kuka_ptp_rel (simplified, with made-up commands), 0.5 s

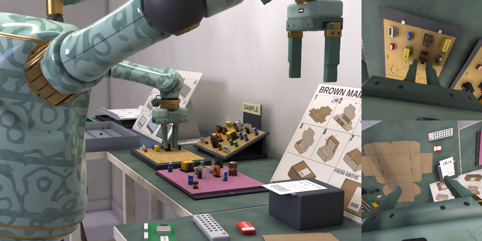R joints 140 57 -109 78 -126 139 147, 507 -425 323, 0 0 -100, 0 100 0, 110. L joints 103 71 -106 99 116 -92 -29, 479 422 44, 0 0 -100, 100 10 0, 22. Torso joints 263. Base. Camera 26 -1262 374, 28 95 -14, 96 -28 0

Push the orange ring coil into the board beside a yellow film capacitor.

R: PTP_REL {A1 -0.46, A2 0.09, A3 0.18, A4 0.15, A5 0.09, A6 -0.34, A7 0.32}
L: PTP_REL {A1 3.63, A2 -12.06, A3 -0.32, A4 5.65, A5 2.99, A6 -2.70, A7 18.29}
SET_torso({t1 2.1})
